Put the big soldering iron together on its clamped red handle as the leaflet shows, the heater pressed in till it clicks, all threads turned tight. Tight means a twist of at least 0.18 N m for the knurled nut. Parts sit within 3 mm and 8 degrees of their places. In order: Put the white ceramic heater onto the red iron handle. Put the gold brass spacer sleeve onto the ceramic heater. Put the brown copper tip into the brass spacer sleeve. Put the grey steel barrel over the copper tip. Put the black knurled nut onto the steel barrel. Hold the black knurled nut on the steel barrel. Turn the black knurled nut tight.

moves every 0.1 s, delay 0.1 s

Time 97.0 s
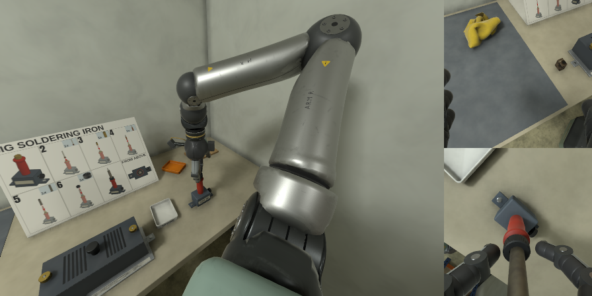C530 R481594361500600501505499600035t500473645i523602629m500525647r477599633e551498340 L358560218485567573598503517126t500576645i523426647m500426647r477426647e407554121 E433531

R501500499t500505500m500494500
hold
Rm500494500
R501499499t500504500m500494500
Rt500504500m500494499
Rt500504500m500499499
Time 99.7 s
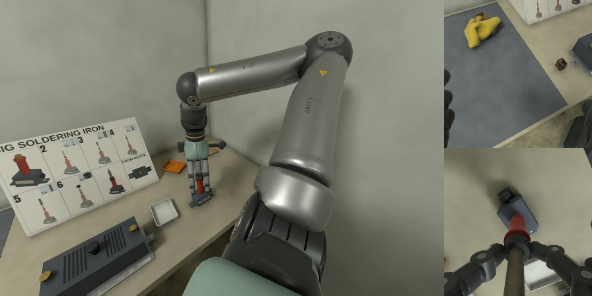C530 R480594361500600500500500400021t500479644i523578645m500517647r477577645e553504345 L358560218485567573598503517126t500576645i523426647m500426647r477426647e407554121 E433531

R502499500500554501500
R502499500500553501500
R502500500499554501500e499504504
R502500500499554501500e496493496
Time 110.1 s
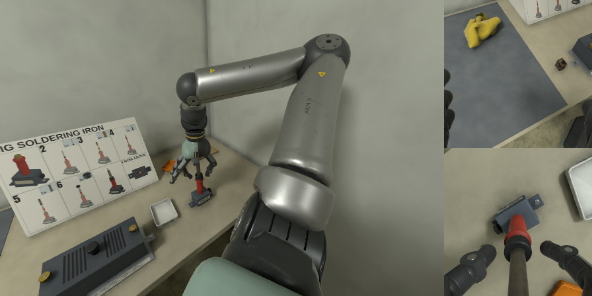C530 R480594361500600500402500478045t500468645i523595636m500531646r477594636e552504345 L358560218485567573598503517126t500576645i523426647m500426647r477426647e407554121 E433531

R501495499i500505495
R501486499
R501474499i500504496
R501461499r500501499
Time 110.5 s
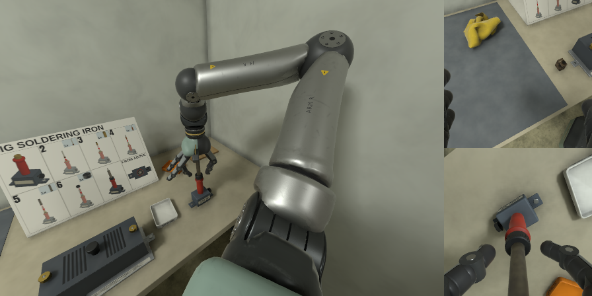C530 R480588361500600500402500478045t500468645i523597634m500531646r477602630e553502343 L358560218485567573598503517126t500576645i523426647m500426647r477426647e407554121 E433531

R501453498i500506495r500501499
R501450495
R500456485i500503498
R499472467i500502498
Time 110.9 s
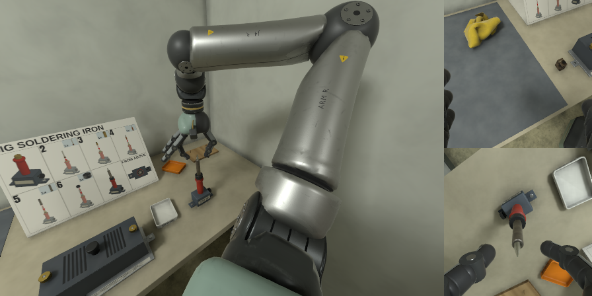C530 R480568358500600500402500478045t500468645i523601630m500531646r477602629e553493333 L358560218485567573598503517126t500576645i523426647m500426647r477426647e407554121 E433531

R499488454
R500496451i500502498e508499491
R500498457
R500499468
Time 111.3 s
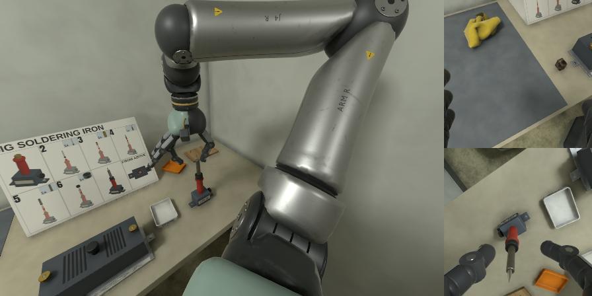C530 R480564339500600501402500478045t500468645i523602629m500531646r477603629e556492328 L358560218485567573598503517126t500576645i523426647m500426647r477426647e407554121 E433531

R500500481
R500500492
R501500498
hold
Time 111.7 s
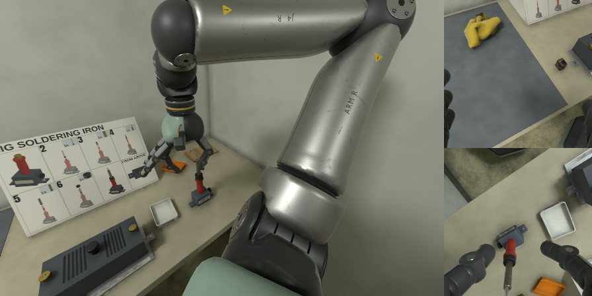C530 R479564334500600501402500478045t500468645i523603629m500531646r477603629e557492328 L358560218485567573598503517126t500576645i523426647m500426647r477426647e407554121 E433531

hold
hold
hold
hold
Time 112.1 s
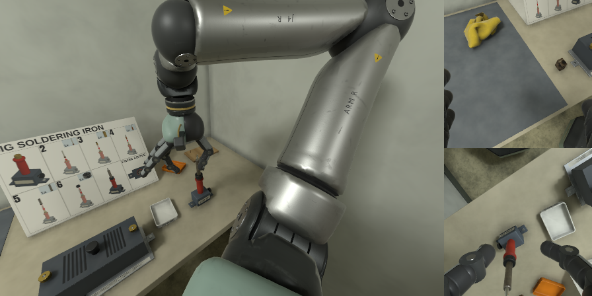C530 R480564333500600500402500478045t500468645i523603629m500531646r477603629e557492328 L358560218485567573598503517126t500576645i523426647m500426647r477426647e407554121 E433531

hold
hold
hold
hold
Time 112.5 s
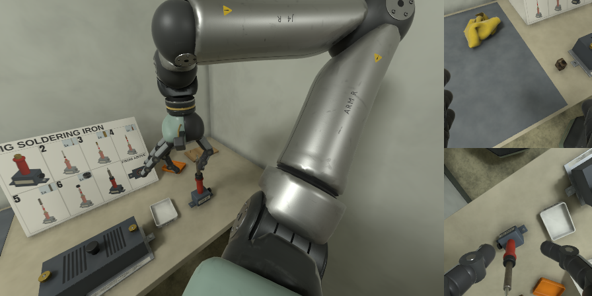C530 R480564334500600500402500478045t500468645i523603629m500531646r477603629e557492328 L358560218485567573598503517126t500576645i523426647m500426647r477426647e407554121 E433531

done
